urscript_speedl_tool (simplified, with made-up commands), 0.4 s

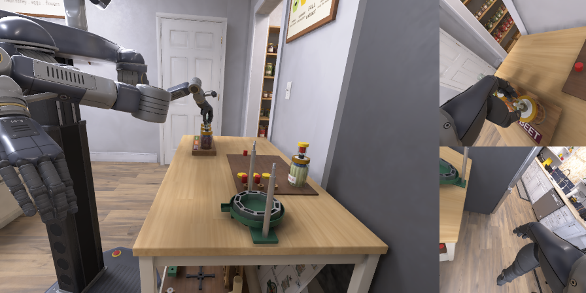R -280 197 314, 0 100 0, 87 0 -49, 96, tips 15 -12 123, 21 106 124, 4 106 125, -13 107 122, -28 104 102. L -65 212 1234, 1 100 0, -44 0 -90, 26, tips 14 -25 124, 23 -66 125, 6 -66 125, -10 -43 56, -22 -42 51. Base. Camera 406, 1 28 96, 100 -5 0

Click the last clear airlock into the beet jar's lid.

right: speedl(in_tool([-0.002, 0.000, 0.001, 0.00, 0.00, 0.00]), a=5)
right: rq_move(0)
right: set_thumb([0.000, 0.000, 0.000])
right: set_index([0.000, 0.000, 0.000])
right: set_middle([0.000, 0.000, 0.000])
right: set_ring([0.000, 0.000, 0.000])
right: set_little([0.000, 0.000, 0.000])
left: speedl(in_tool([-0.001, 0.001, 0.020, 0.00, 0.00, 0.00]), a=5)
left: rq_move(229)
left: set_thumb([0.003, -0.021, -0.011])
left: set_index([0.000, 0.010, -0.003])
left: set_middle([-0.002, 0.012, -0.007])
left: set_ring([0.000, 0.000, 0.000])
left: set_little([0.000, 0.000, 0.000])
set_base([0.000, 0.000, 0.000])
